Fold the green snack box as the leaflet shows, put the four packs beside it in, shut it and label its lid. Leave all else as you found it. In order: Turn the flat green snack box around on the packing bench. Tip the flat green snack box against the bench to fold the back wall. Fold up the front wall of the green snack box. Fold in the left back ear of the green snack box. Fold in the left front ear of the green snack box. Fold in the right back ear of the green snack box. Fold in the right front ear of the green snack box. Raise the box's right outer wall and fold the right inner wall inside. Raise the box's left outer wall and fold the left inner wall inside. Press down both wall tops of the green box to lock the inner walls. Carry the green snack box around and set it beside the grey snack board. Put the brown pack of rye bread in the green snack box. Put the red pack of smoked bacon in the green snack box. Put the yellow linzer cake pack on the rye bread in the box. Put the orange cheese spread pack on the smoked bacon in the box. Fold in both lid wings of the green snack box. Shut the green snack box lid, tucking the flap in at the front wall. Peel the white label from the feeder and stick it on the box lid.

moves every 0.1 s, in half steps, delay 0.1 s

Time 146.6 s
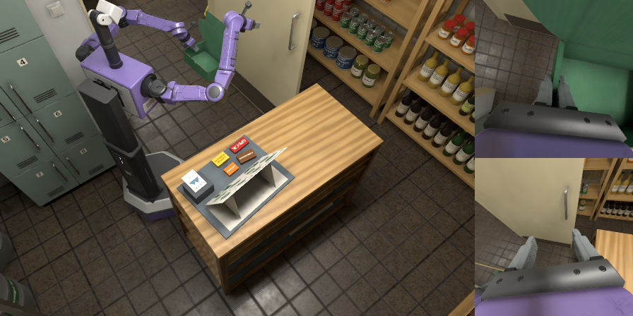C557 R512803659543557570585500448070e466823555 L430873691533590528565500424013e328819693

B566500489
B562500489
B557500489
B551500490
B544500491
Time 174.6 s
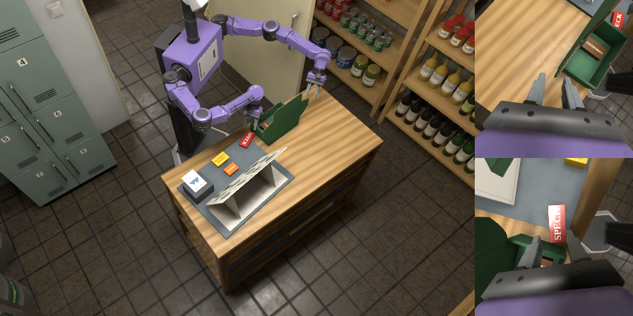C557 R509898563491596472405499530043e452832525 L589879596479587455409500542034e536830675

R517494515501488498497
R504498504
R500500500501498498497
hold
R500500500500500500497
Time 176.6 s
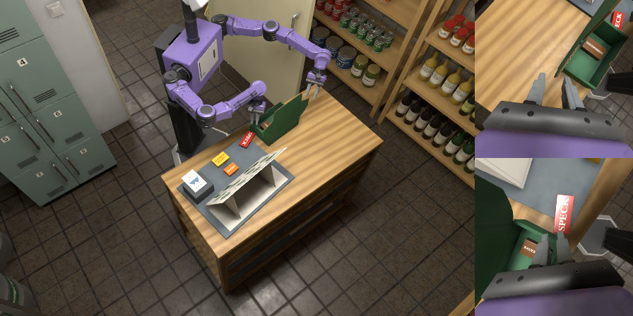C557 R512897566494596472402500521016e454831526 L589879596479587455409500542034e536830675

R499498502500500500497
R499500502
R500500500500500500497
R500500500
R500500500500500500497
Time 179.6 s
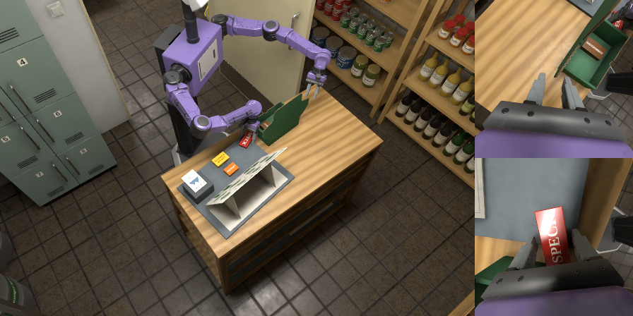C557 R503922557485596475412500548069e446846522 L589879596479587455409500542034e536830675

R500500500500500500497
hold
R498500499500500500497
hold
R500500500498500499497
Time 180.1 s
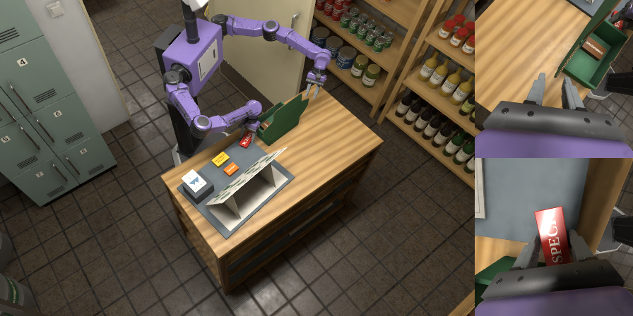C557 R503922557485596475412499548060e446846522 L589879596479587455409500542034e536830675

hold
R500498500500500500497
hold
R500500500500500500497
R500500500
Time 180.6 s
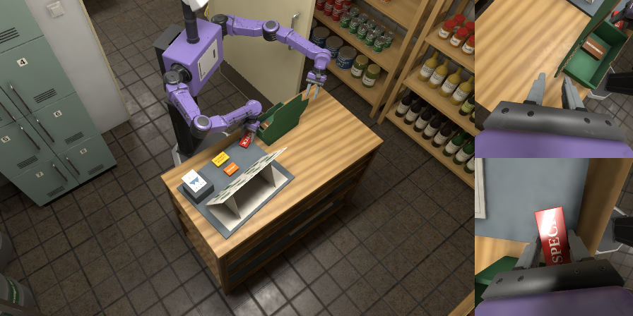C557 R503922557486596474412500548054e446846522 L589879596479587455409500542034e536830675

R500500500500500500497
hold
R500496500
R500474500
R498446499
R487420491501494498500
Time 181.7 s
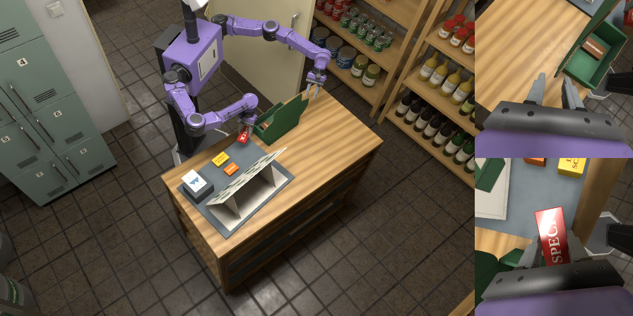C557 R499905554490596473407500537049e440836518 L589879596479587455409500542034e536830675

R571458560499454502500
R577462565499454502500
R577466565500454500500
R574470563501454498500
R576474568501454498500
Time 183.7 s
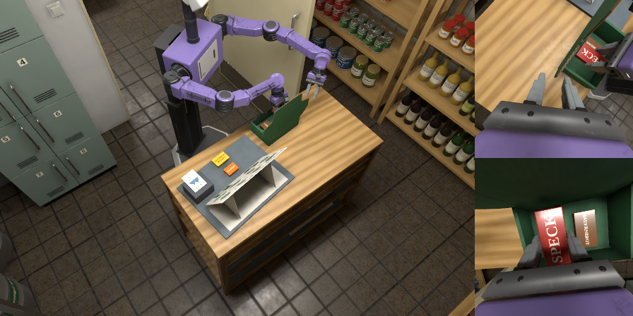C557 R551904589519595477424500435049e474835551 L589879596479587455409500542034e536830675

R502534501
R504566502
R503590504
R502588501500498500500
R500574500
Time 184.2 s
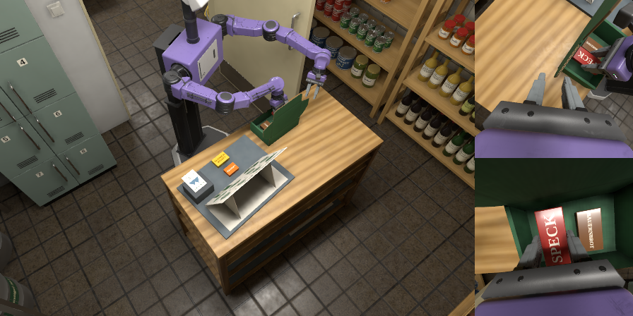C557 R552914589519596477424500435049e475842554 L589879596479587455409500542034e536830675

R498558499
R500534500
hold
R500504500
R497500501500500500518
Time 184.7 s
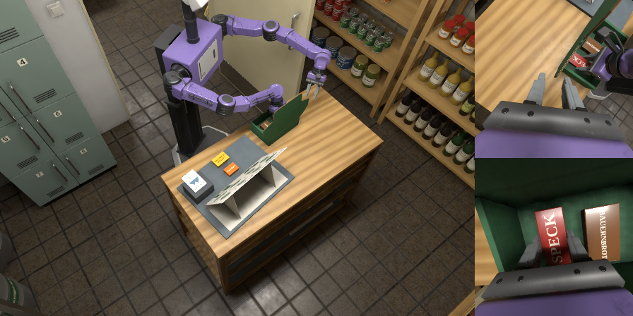C557 R552924589519596478424500435049e475847555 L589879596479587455409500542034e536830675

hold
hold
R500500500
R500494500
R500466500
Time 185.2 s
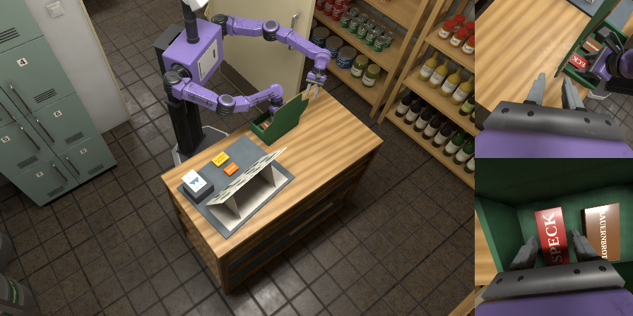C557 R551924589519596478424500435067e475847555 L589879596479587455409500542034e536830675

R500430500
R499400497
R490388493500504500500
R467402477500516500500e483448458
R440426459498528499510
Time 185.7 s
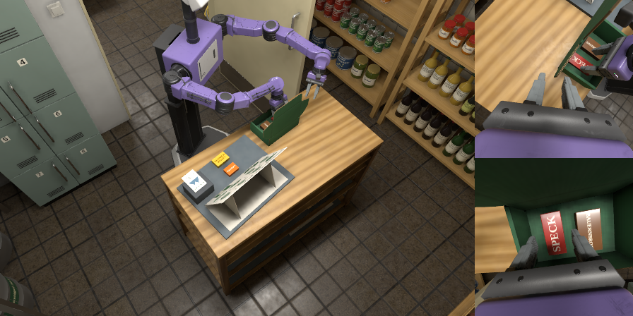C557 R551908588519595477424500435067e475839552 L589879596479587455409500542034e536830675

R423458444498538499500
R415484438496544498500
R408500433496548500500
R403508430496550500500
R403508430497550501500
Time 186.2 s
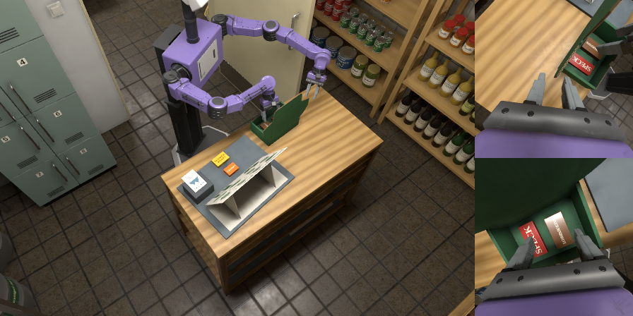C557 R532901575512595470407500463077e465832536 L589879596479587455409500542034e536830675

R407506432497550501500
R407502430496550500500
R406496425496550500500
R401496420495550502500
R398498421496548503500
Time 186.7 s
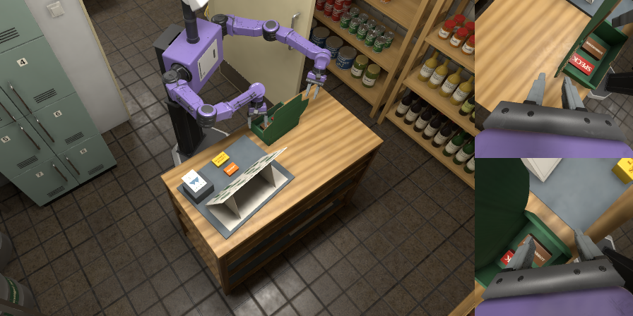C557 R515901562503594466400501494077e454831526 L589879596479587455409500542034e536830675

R403502425496550503500
R408504428496550503500
R410504429495550502500
R407502425495550502500
R404496424496548503500
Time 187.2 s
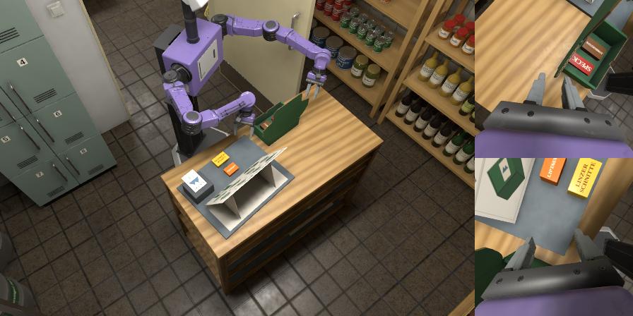C557 R495901547490593465404501528077e438831517 L589879596479587455409500542034e536830675

R405492422496548503500
R408486424496548503500
R412488425496550504500
R415502427496548504500
R418518431496544504500
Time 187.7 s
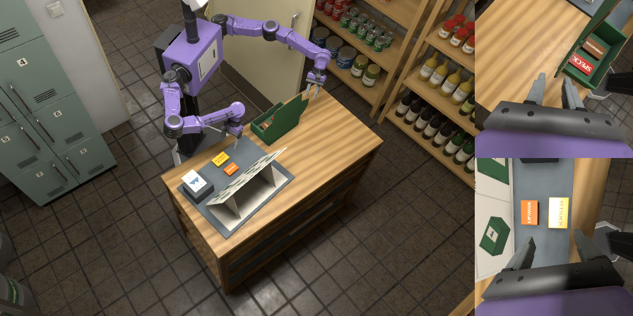C557 R476899531477592469420500560077e417830511 L589879596479587455409500542034e536830675

R440520450498530504500
R467512472
hold
hold
hold
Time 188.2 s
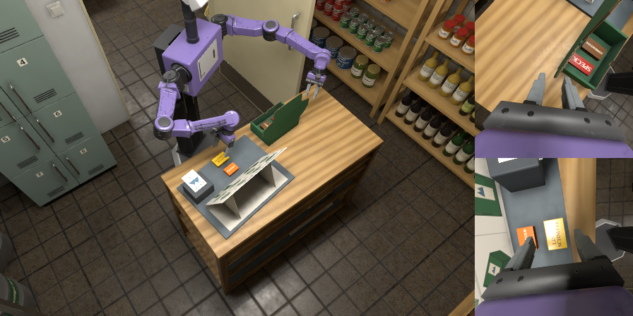C557 R467902523471591472431500572077e406832511 L589879596479587455409500542034e536830675

hold
R497536496
R494570495
R494588495
R497580496
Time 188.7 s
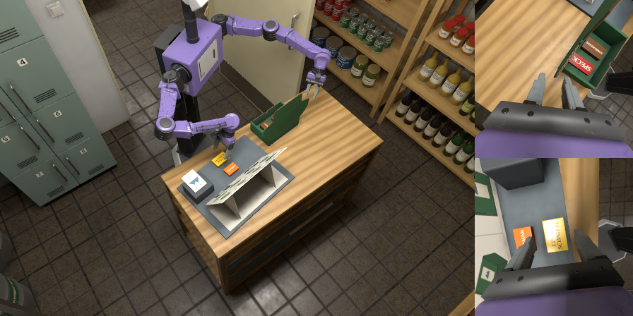C557 R466908523470591472431500572077e407833511 L589879596479587455409500542034e536830675

R498568499
R499560502
R499540502
hold
R500506500
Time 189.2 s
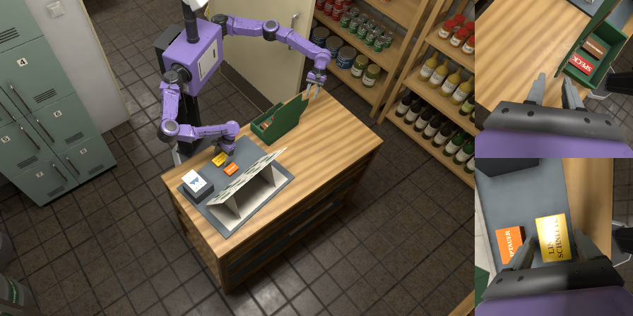C557 R466921523470591472431500572077e410838511 L589879596479587455409500542034e536830675

Re496506500
hold
R500500500500502500497
hold
R500500500500502500497
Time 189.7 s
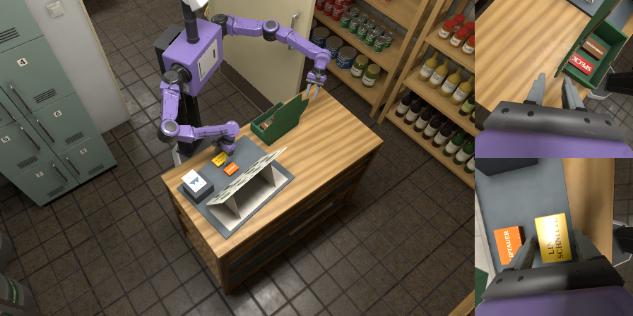C557 R466922523470591472431500573074e410839511 L589879596479587455409500542034e536830675

hold
R500498500500500500497
hold
R500498500498500499497
R500500500
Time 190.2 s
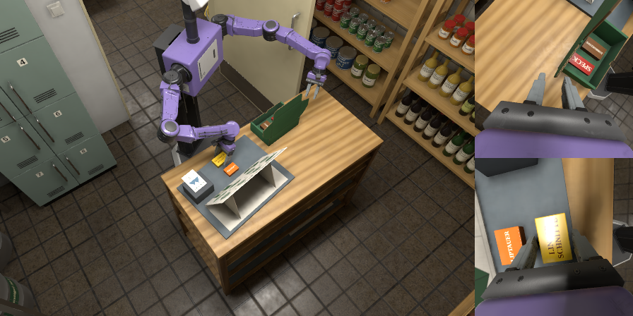C557 R466921523470591472431500573065e410839511 L589879596479587455409500542034e536830675

R500500500500500500497
hold
R500500500500500500497
hold
R500500500500500500497
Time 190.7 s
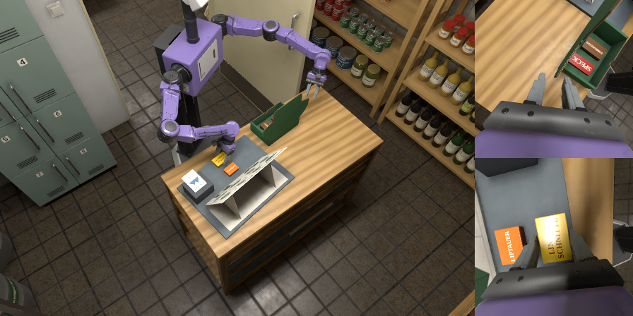C557 R466921522470591472431500573059e410839511 L589879596479587455409500542034e536830675

hold
R500500500500500500497
hold
R499500502500500500497
hold
R500496500
R500472500
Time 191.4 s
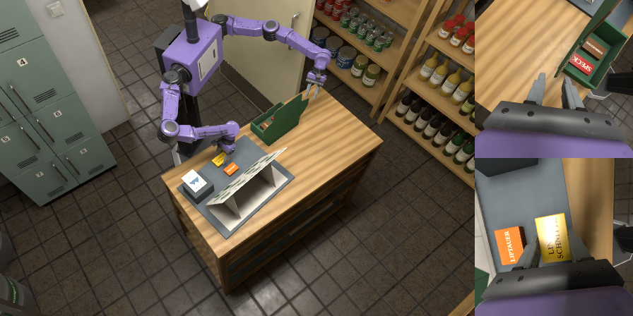C557 R466922523470591472431500573053e410839511 L589879596479587455409500542034e536830675

R504444502500498500500
R514420512500492500500
R526414524500482500500
R544432537500472500500
R558456546500462500500
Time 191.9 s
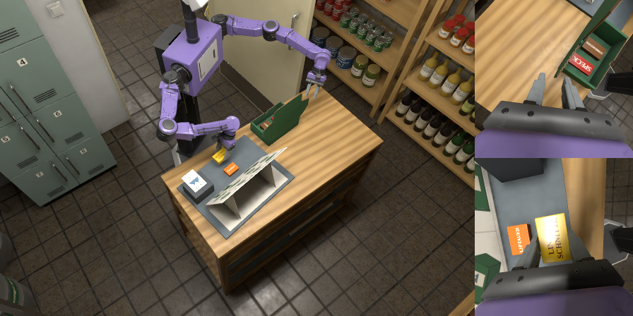C557 R469909525472591470427500568053e410834511 L589879596479587455409500542034e536830675

R569480554500456500500
R575490559500454500500
R573494560500454500500
R570496557500454500500
R567494558500452500500
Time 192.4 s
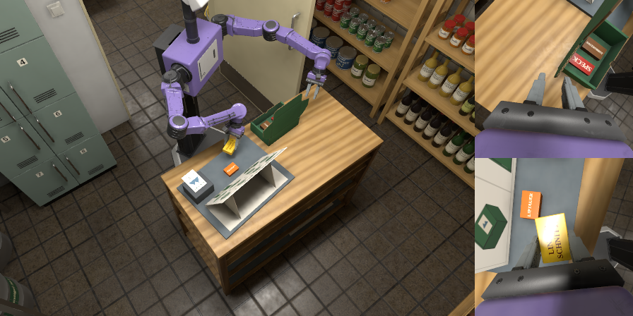C557 R482905535482591464411500545053e423831512 L589879596479587455409500542034e536830675

R570492561500452500500
R568490560500452500500
R565486559501454498500
R568484556501454498500
R573480556501454498500e555494529
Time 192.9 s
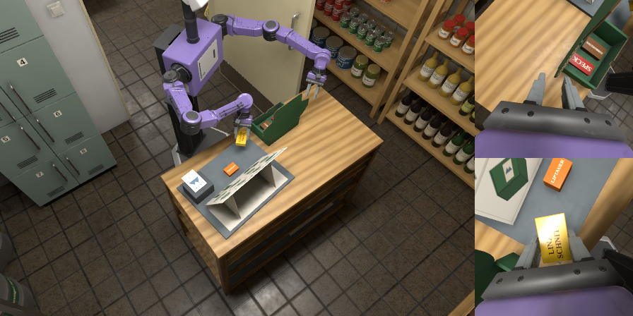C557 R496903547495591459401500512053e438829517 L589879596479587455409500542034e536830675

R577480556500454500500e557496533
R577482556500452500500
R575486555500452500500
R572490553500452500500
R572490553501454498500
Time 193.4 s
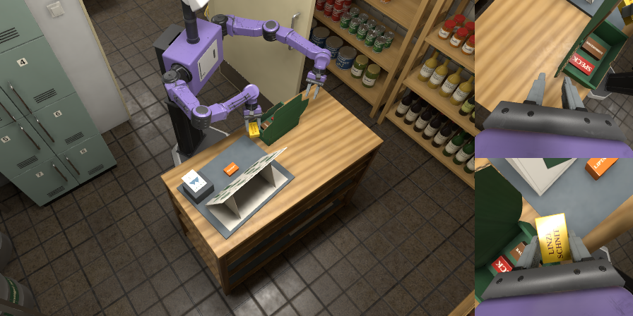C557 R512900558508591460402499478053e450828523 L589879596479587455409500542034e536830675

R572490553501454498500
R572494553501454498500
R570500552500454500500
R566522548500460500500
R557542542501466498500
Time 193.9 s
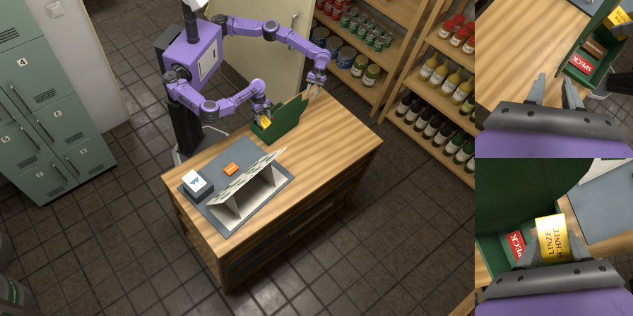C557 R527898569521591465415499447053e459828530 L589879596479587455409500542034e536830675

R538540528
R518524513501490498500
hold
R500502500
hold
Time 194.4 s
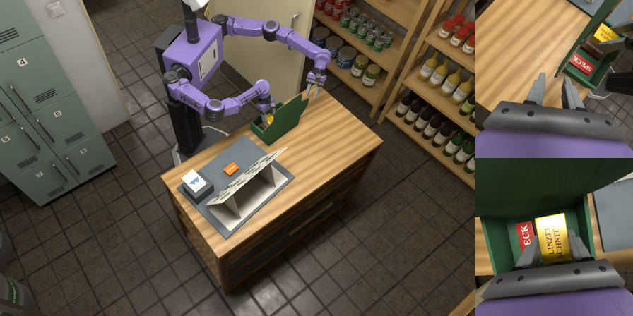C557 R535904575526591469424500435053e463832535 L589879596479587455409500542034e536830675

hold
R500534500
R498566499
R497580501
R497568501
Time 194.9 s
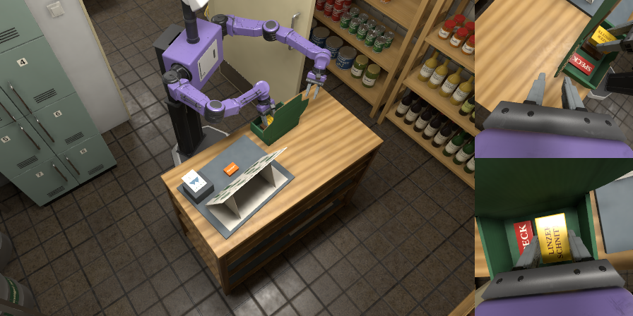C557 R535911575526591469424500435053e464837535 L589879596479587455409500542034e536830675

R499542502
hold
hold
R498500499500500500519
hold
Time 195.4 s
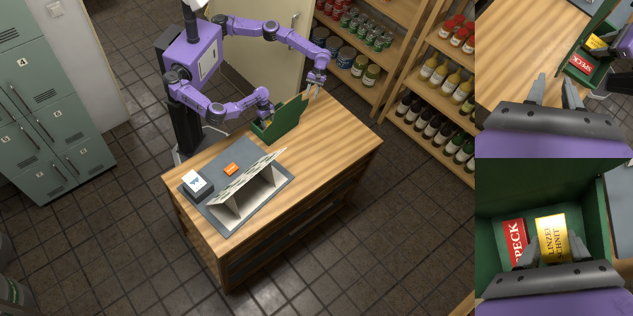C557 R535918575527591469424500435053e464840536 L589879596479587455409500542034e536830675

hold
hold
R500494500
R500464500
R498430499
R490410488500506500500
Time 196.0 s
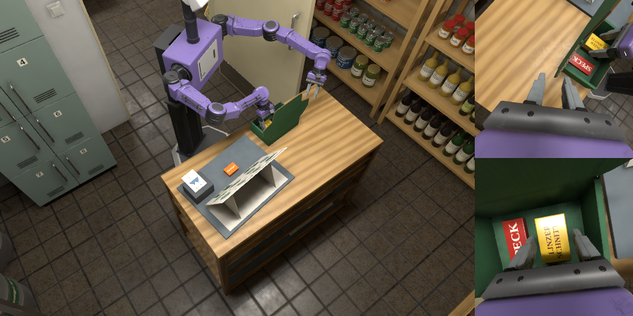C557 R535915575526591469424500435072e464837535 L589879596479587455409500542034e536830675

R478412478500512500500
R463436462500524500500
R451464449500536500500
R443488439500544500500
R441500435499546502500
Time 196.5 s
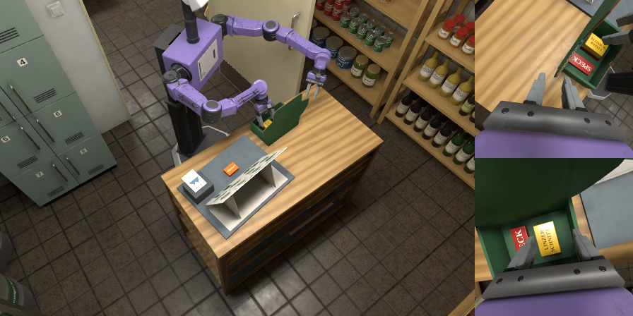C557 R529901568522591466415501447072e458829529 L589879596479587455409500542034e536830675

R439506434499546502500
R438508436499546502500
R437508433500546500500
R435508432500546500500
R436504435500546500500
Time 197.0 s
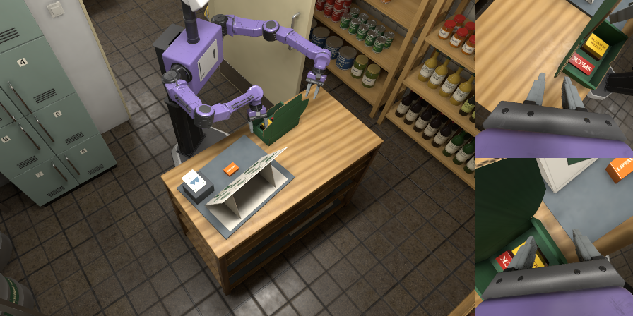C557 R516902555509591461402500478072e448829522 L589879596479587455409500542034e536830675

R441500440499546502500
R442496436499546502500
R441492431499546502500
R443492430500546500500
R448490434500546500500
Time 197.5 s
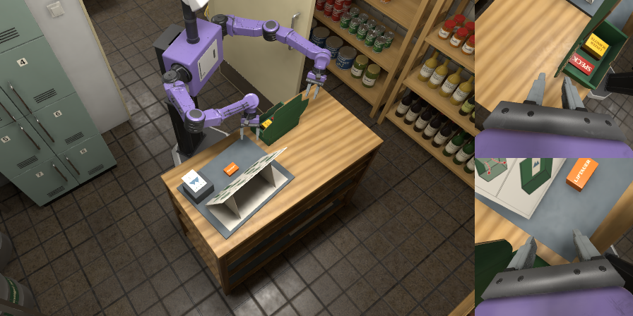C557 R503902541496591460401500511072e437829516 L589879596479587455409500542034e536830675

R449490431500546500500
R449488423499544502500
R448488421499544502500
R449488422499546502500
R453488423500546500500
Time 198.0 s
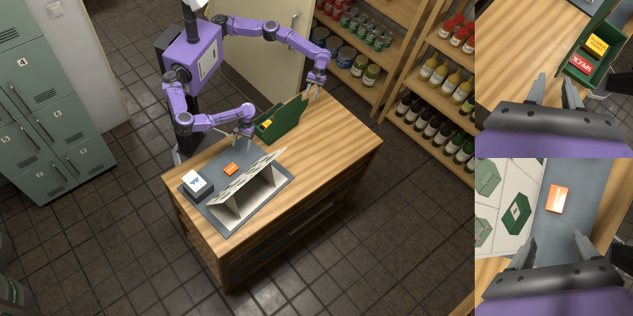C557 R492899525483591463410500543072e426829513 L589879596479587455409500542034e536830675

R457492425500546500500
R456506427500544500500
R458522430499540502500
R469524449499528502500
hold
